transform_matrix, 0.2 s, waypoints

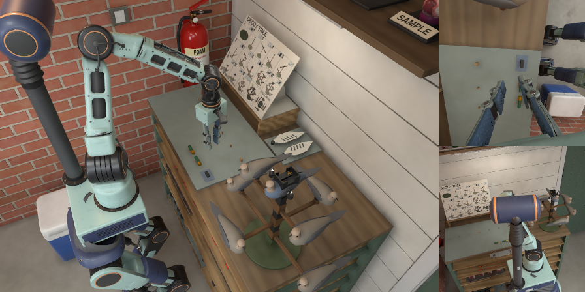R 410 54 170, 0 -1 -100, -95 -32 0, 30. Base. Camera 35 -785 1092, 30 63 -72, 90 -43 0
matrix: 0.318 -0.948 0.002 0.410 -0.948 -0.318 -0.009 0.054 0.010 0.001 -1.000 0.170; gripper: 0.030
base: 0.000 0.000 0.000

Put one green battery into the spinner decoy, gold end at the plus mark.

matrix: 0.200 -0.980 -0.003 0.391 -0.980 -0.200 0.002 0.085 -0.003 0.002 -1.000 0.133
